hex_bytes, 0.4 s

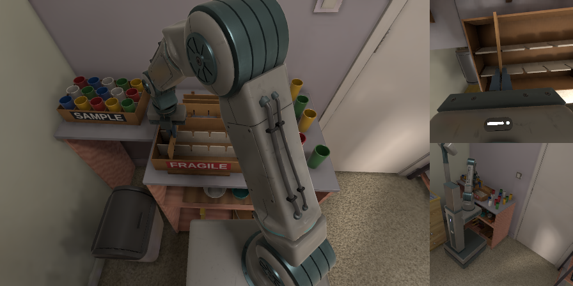R -147 578 454, 0 100 0, 100 0 -4, 3. Base. Head 0 54. Camera 684, 0 81 58, 100 0 0

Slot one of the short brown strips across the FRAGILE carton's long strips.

8037FAA07800800800FFF800800800800800
